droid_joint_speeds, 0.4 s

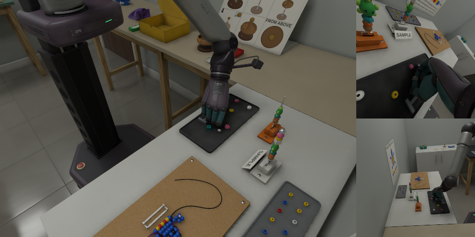R joints -8 74 21 73 -75 60 135, 622 98 3, 0 0 -100, 41 -91 0, 2, tips 17 33 106, 19 57 108, 6 43 74, -10 40 66, -21 39 60. Torso joints 767. Camera 842 -355 477, -48 55 -68, 78 63 -4

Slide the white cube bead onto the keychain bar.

[0.00, -0.03, 0.01, 0.02, 0.01, 0.01, -0.01, 1.00, 0.001, 0.011, -0.004, 0.003, -0.010, -0.007, 0.000, 0.000, -0.008, 0.000, 0.000, -0.005, 0.001, 0.001, -0.006, 0.000]
